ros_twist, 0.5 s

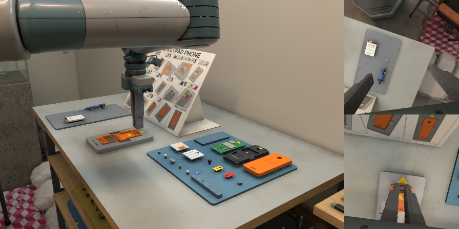R 566 -255 48, 0 0 -100, -46 -89 0, 11. L 612 167 258, 0 0 -100, 0 100 0, 128. Base. Camera -183 -811 402, 82 47 -33, 50 -87 0

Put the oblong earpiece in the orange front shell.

right_twist: {linear: {x: 0.000, y: -0.001, z: -0.006}, angular: {x: 0.00, y: 0.00, z: 0.00}}
right_gripper: {position: 0.009}
left_twist: {linear: {x: 0.000, y: -0.001, z: 0.000}, angular: {x: 0.00, y: 0.00, z: 0.00}}
left_gripper: {position: 0.128}
cmd_vel: {linear: {x: 0.000, y: 0.000}, angular: {z: 0.000}}
